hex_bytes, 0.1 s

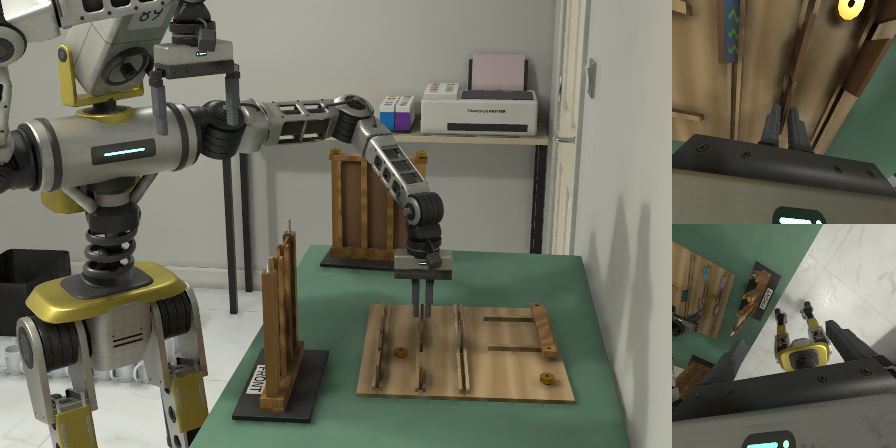R -216 273 1400, 0 100 0, -81 0 -58, 110. L 161 712 1687, 0 100 -1, -100 0 9, 12. Base. Camera 762, 0 30 95, 100 1 0

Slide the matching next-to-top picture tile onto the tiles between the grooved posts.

800800800800800800000800800800800800800EB9800800800
